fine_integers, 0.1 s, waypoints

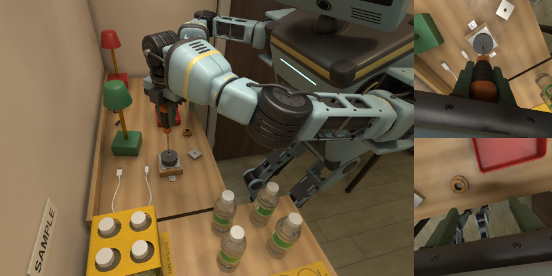R 419 -241 122, 0 0 -100, -11 -99 0, 78. L 553 -34 215, 0 0 -100, -60 80 0, 29. Base. Camera 651 497 631, -30 -68 -67, -94 34 7
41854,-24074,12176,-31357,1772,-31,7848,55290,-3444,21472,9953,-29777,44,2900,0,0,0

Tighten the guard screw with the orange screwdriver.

41898,-24143,12077,-31315,1723,74,7848,55342,-3424,20979,2453,-31295,35,0,9,70,0
